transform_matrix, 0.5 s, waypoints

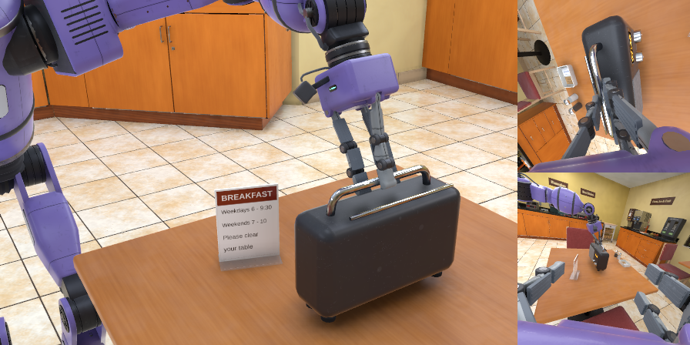R 542 -73 319, 41 90 -15, 91 -42 -2, 128. L 749 451 205, 46 0 -89, -89 -1 -46, 11. Camera 1328 -63 553, -80 44 -41, 49 87 -3
right matrix: 0.081 0.907 0.413 0.542 0.126 -0.420 0.899 -0.073 0.989 -0.021 -0.149 0.319; gripper: 0.128
left matrix: 0.007 -0.888 0.460 0.749 -1.000 -0.006 0.005 0.451 -0.002 -0.460 -0.888 0.205; gripper: 0.011

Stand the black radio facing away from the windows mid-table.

right matrix: 0.080 0.908 0.412 0.541 0.125 -0.420 0.899 -0.073 0.989 -0.021 -0.147 0.320
left matrix: -0.001 -0.885 0.465 0.749 -1.000 -0.001 -0.005 0.450 0.004 -0.465 -0.885 0.189; gripper: 0.035
